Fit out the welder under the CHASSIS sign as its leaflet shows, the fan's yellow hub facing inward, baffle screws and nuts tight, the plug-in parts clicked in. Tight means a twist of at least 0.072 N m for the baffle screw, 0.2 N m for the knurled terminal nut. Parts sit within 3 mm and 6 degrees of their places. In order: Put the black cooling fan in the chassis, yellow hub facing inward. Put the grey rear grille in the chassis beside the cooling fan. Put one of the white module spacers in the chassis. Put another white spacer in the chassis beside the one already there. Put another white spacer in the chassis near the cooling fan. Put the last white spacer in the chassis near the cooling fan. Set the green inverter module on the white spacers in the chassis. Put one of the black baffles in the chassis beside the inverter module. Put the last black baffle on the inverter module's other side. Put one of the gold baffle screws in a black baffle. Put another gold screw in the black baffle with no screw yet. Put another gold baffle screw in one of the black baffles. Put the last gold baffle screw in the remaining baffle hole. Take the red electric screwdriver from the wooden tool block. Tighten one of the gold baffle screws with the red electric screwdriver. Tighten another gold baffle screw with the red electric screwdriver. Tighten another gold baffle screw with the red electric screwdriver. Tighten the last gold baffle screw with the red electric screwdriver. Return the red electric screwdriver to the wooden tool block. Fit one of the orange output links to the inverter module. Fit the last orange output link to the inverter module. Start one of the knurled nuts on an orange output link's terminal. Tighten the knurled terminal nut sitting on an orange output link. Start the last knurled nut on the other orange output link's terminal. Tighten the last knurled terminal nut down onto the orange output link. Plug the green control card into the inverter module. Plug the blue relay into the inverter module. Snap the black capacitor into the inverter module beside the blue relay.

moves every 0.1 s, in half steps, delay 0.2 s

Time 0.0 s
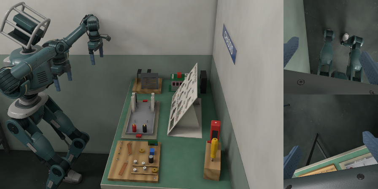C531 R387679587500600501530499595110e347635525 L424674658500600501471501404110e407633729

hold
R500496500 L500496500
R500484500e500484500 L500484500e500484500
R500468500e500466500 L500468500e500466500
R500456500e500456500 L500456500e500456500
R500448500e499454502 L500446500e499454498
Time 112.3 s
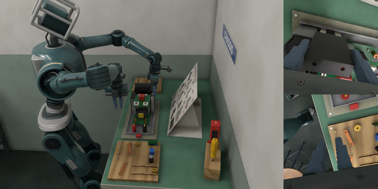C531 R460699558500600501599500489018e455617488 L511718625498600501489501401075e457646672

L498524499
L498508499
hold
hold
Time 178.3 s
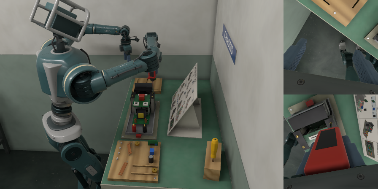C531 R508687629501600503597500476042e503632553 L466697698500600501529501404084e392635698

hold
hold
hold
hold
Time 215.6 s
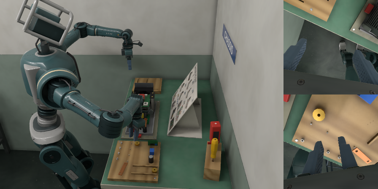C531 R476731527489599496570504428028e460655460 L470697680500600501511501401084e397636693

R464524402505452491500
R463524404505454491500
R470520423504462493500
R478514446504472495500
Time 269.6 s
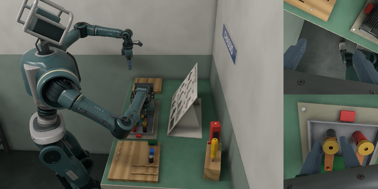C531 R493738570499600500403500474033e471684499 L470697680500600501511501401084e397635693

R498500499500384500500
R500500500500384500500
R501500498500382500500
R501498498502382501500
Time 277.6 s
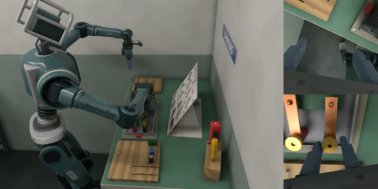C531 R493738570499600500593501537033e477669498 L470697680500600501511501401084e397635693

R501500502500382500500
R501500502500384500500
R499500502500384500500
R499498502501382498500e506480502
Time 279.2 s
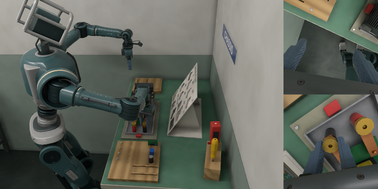C531 R493738571499600500419499558025e479663500 L470697680500600501511501401084e397636693

R503500497499618502500
R501500496499618502500
R501502498500620500500
R501502498500616500500
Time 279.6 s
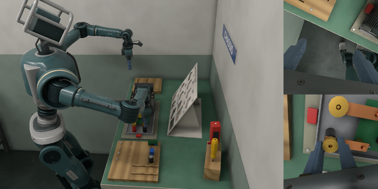C531 R493738570499600500492500600025e479666499 L470697680500600501511501401084e397636693

R501502498500618500500
R501502498498618499500
R501502498498618499500e498506499
R501502498500618500500
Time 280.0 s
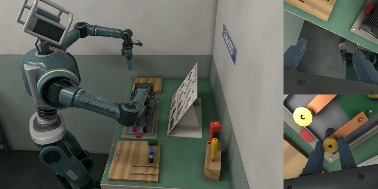C531 R493738570499600501572500570025e477669498 L470697680500600501511501401084e397636693

R500500500500618500500
R499500502500616500500
R501502502500618500500
R501502502498618499500
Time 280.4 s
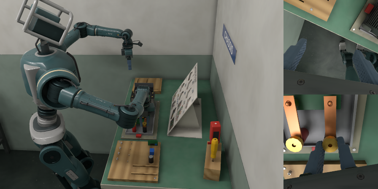C531 R493738570499600501599501489024e476671497 L470697680500600501511501401084e397636693

R502502501498618499500
R504502501500618500500
R504502501500618500500
R504502501498620499500
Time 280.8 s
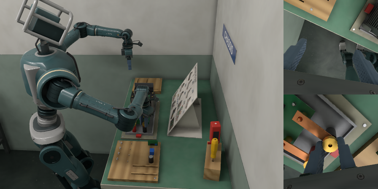C531 R492738570499600500556501417024e475675498 L470697680500600501511501401084e397636693

R504502499498618499500
R504502499498618499500
R505502497498620499500
R505502497498618499500
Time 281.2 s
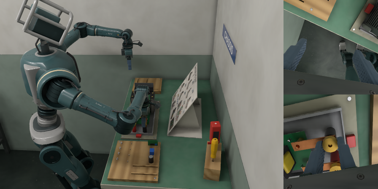C531 R492738571499600501471500404024e473680498 L470697680500600501511501401084e397636693

R506502495498618501500
R506502495498608501500
R504502495498570501500
R502502494498526501500
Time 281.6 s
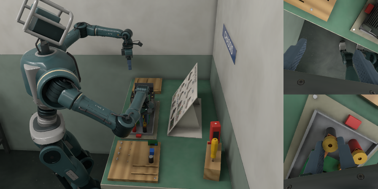C531 R492738571499600501408500461024e471684499 L470697680500600501511501401084e397636693

hold
hold
R502502494498500501510
R502502494498500501509
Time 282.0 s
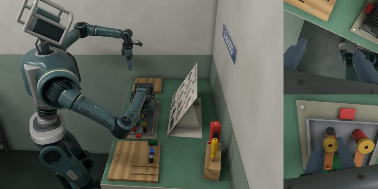C531 R493738572499600501402500481024e470685500 L470697680500600501511501401084e397636693

hold
hold
R499498502500490500500
R500498500500450500500
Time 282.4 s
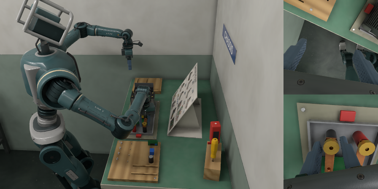C531 R493738571499600500402499481033e470685499 L471697680500600501511501401084e397636693

R498498499501406498500
R498500499501386498500
R498500499500384500500
R501500498500382500500
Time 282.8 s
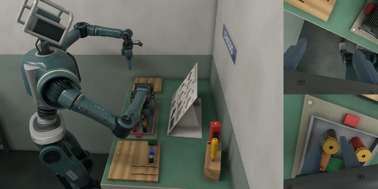C531 R493738571500600500421500439033e472682499 L470697680500600501511501401084e397636693

R501500498500382500500
R501500498500382500500
R501498498502382501500
R501500498502382501500
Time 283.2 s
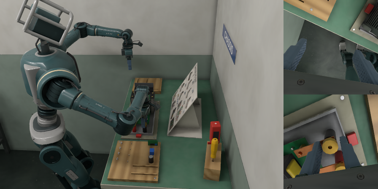C531 R493738570500600500496500400033e474677498 L470697680500600501511501401084e397636693

R500500500500382500500
R502500501500382500500
R502500501500384500500
R502500499500382500500
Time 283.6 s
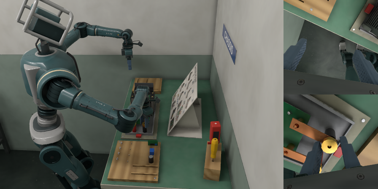C531 R493738570500600500575500434033e476674498 L470697680500600501511501401084e397636693

R502500499500382500500
R502500501502384501500e508478500
R500500500502382501500
R502498501500382500500
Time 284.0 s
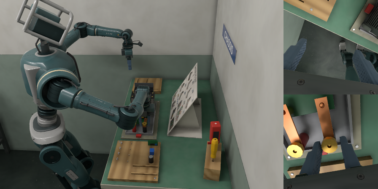C531 R493738570500600500599500516033e477670498 L470697680500600501511501401084e397636693

R501500502500382500500
R501500504500384500500
R499500502500382500500
R499500502500384500500
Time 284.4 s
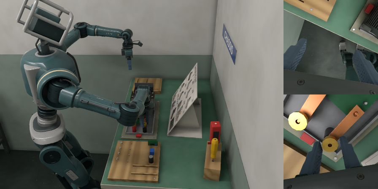C531 R493738570499600501551500586033e478667499 L470697680500600501511501401084e397636693

R499500502500382500500
R499498502500384500500
R499500502500384500500
R498500501500382500500
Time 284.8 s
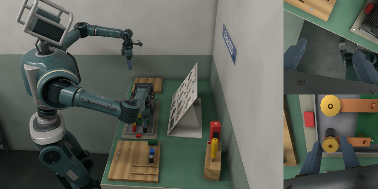C531 R493738571499600500466500594033e479664500 L470697680500600501511501401084e397636693

R498500499500390500467
R500500500500430500500
hold
R502500499500498500500
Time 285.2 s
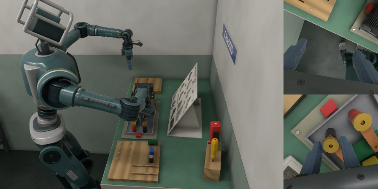C531 R493738571499600500408499540026e480662500 L470697680500600501511501401084e397636693

R502500499500508500500
R502502499500550500500
R502502499500594500500
R502502499500614500500
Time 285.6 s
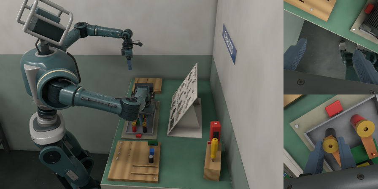C531 R493738571499600500409499541025e480663500 L470697680500600501511501401084e397636693

R502502499500618500500
R503502497500620500500e498506499
R503502497500620500500
R502502499500620500500
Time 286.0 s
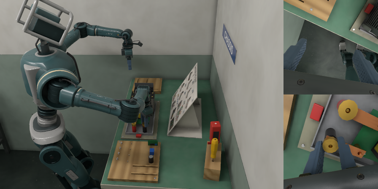C531 R493738571499600500469500595025e479665499 L470697680500600501511501401084e397636693

R501502498500616500500
R501502498500618500500
R501502498500618500500
R501502498500618500500
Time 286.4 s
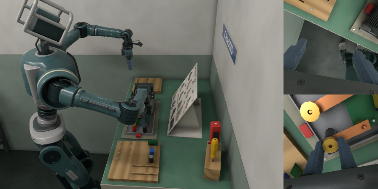C531 R493738570499600501555500584025e478667498 L470697680500600501511501401084e397635693

R501502498500618500500
R501502498500616500500
R501502498499618502500
R501502498499620502500
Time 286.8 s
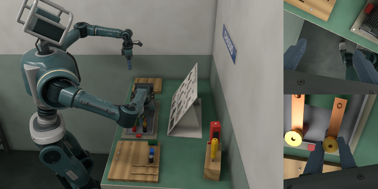C531 R493738570500600501599500512025e477671497 L470697680500600501511501401084e397635693

R501502498498620499500
R502502501498618499500
R502502501498618499500
R502502499498618499500
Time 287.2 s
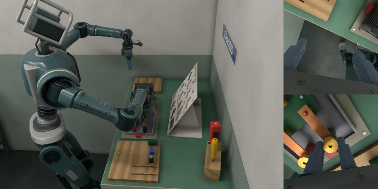C531 R492738570500600501572501431025e475675498 L470697680500600501511501401084e397635693

R502502499500618500500
R502502499498620499500e493514502
R502502499498620499500
R502502499498616499500
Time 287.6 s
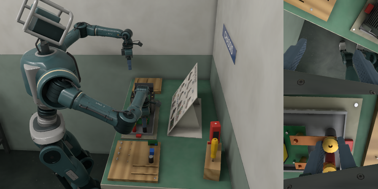C531 R492738571500600501492501400025e474678498 L470697680500600501511501401084e397635693

R501502498500618500500
R502502499499618502500
R502502499499610502500
R502502499498570499500
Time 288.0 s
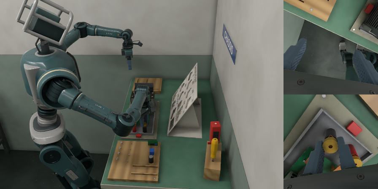C531 R493738571500600500418500442024e471683499 L470697680500600501511501401084e397635693

R501502498
hold
R501502498499500502500
hold
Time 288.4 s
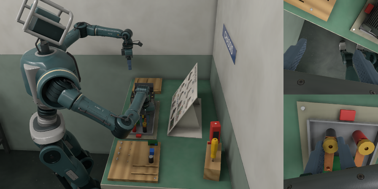C531 R493738571500600500402500481024e470685499 L470697680500600501511501401084e397635693

hold
R501502498500500500510
R501502498500500500509
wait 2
R499500502500490500500
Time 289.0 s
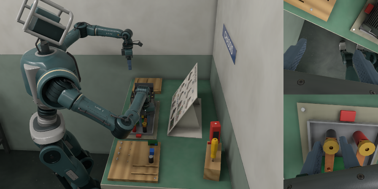C531 R493738570500600500402500481034e470685499 L470697680500600501511501401084e397635693

R500500500500454500500
R500498500500414500500
R500498500500394500500
R498500499500392500500
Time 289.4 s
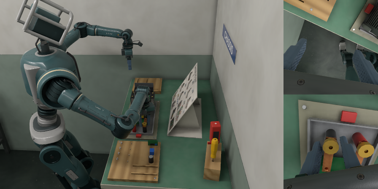C531 R493738570500600500409500459033e471683499 L470697680500600501511501401084e397635693

R499500498500390500500
R499500498500390500500
R501500498502388501500
R500498500502392501500
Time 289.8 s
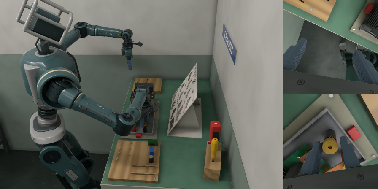C531 R492738570500600500468500405033e473679498 L470697680500600501511501401084e397635693

R500500500500390500500
R502500499501390498500
R502500499502392501500
R502498499500392500500
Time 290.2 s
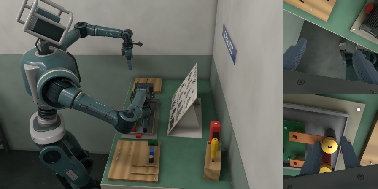C531 R492738570500600500547500412033e475675498 L470697680500600501511501401084e397635693

R500500500500392500500
R502500501500390500500
R502500501500390500500
R502500501502390501500
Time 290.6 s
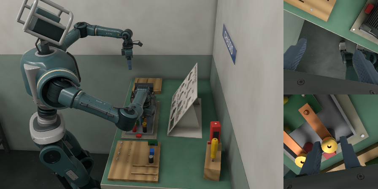C531 R493738570500600500596501473033e476672498 L470697680500600501511501401084e397635693

R500500500502390501500
R502500501500392500500
R501500502500390500500
R501500502500390500500
